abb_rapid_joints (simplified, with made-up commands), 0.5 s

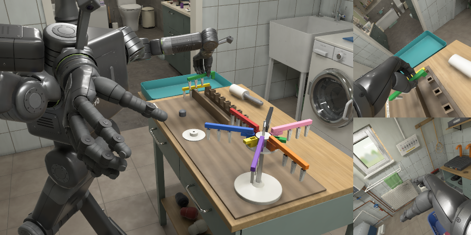R joints 5 125 17 136 -125 80 -11, 419 -376 508, 91 4 -42, 8 -99 8, 96, tips 15 -12 123, 21 106 124, 4 106 125, -13 107 122, -28 104 102. L joints 128 123 -117 97 33 -104 104, 109 741 152, 7 6 -100, 67 -74 0, 7, tips 16 -35 124, 21 -58 125, 4 -56 125, -12 -53 122, -28 -53 110. Torso joints 377. Base. Camera 617 -690 724, -38 80 -47, 91 41 -3
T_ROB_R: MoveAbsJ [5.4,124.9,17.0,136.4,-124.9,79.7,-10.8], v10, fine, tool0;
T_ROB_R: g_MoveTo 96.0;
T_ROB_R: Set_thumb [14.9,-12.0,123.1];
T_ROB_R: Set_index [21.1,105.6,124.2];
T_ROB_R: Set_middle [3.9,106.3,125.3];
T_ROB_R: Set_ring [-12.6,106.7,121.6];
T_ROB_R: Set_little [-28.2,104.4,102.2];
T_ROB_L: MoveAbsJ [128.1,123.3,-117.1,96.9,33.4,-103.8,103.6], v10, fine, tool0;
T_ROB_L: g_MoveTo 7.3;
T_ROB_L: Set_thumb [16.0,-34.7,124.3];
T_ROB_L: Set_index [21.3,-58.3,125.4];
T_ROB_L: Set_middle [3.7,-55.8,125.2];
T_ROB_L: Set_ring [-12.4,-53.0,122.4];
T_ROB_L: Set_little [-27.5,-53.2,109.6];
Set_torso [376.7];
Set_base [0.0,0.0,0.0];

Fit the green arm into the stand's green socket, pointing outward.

T_ROB_L: MoveAbsJ [122.6,126.9,-114.2,116.0,32.6,-98.1,95.3], v200, fine, tool0;
T_ROB_L: g_MoveTo 0.0;
T_ROB_L: Set_thumb [15.7,-46.2,120.6];
T_ROB_L: Set_index [20.9,-52.1,123.3];
T_ROB_L: Set_middle [4.1,-52.3,123.4];
T_ROB_L: Set_ring [-12.1,-50.9,121.6];
T_ROB_L: Set_little [-27.5,-53.1,109.6];
